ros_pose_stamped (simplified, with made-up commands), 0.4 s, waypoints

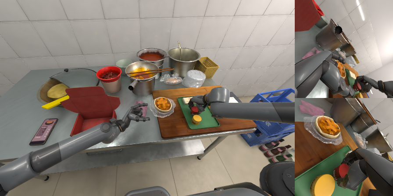R 516 -370 72, -6 -17 -98, 96 26 -10, 38, tips 16 20 123, 26 74 125, 6 74 125, -14 43 56. L 490 -54 141, -2 -100 1, -99 2 12, 53, tips 16 1 123, 28 -93 125, 6 -43 74, -13 -40 66. Base. Head -8 46. Camera 129 -10 628, 69 -10 -72, -14 -99 0
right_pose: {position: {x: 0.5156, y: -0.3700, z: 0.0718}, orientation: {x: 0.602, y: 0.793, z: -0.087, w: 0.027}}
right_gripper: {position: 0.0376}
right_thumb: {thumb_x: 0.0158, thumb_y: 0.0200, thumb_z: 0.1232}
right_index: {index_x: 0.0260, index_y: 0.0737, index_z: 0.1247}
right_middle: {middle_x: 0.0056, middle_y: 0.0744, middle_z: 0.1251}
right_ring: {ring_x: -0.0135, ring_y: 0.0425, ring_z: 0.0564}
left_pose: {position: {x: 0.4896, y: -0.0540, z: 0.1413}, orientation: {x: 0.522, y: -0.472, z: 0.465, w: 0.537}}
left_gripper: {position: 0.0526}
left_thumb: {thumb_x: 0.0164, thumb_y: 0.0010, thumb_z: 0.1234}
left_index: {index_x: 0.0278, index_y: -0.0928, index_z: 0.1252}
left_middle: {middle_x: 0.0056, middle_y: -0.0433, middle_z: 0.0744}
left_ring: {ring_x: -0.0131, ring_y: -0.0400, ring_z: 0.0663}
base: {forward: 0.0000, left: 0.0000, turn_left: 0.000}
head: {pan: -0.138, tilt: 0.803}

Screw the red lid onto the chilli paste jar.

right_pose: {position: {x: 0.5355, y: -0.3577, z: 0.0771}, orientation: {x: 0.939, y: 0.344, z: 0.002, w: 0.000}}
right_gripper: {position: 0.0225}
right_thumb: {thumb_x: 0.0179, thumb_y: 0.0399, thumb_z: 0.1193}
right_index: {index_x: 0.0249, index_y: 0.0626, index_z: 0.1227}
right_middle: {middle_x: 0.0056, middle_y: 0.0622, middle_z: 0.1221}
right_ring: {ring_x: -0.0133, ring_y: 0.0418, ring_z: 0.0570}
left_pose: {position: {x: 0.4903, y: -0.0547, z: 0.1413}, orientation: {x: 0.522, y: -0.472, z: 0.465, w: 0.537}}
left_gripper: {position: 0.0527}
left_thumb: {thumb_x: 0.0160, thumb_y: 0.0008, thumb_z: 0.1234}
left_index: {index_x: 0.0281, index_y: -0.0928, index_z: 0.1252}
left_middle: {middle_x: 0.0056, middle_y: -0.0433, middle_z: 0.0745}
left_ring: {ring_x: -0.0133, ring_y: -0.0400, ring_z: 0.0664}
base: {forward: -0.0001, left: 0.0000, turn_left: -0.001}
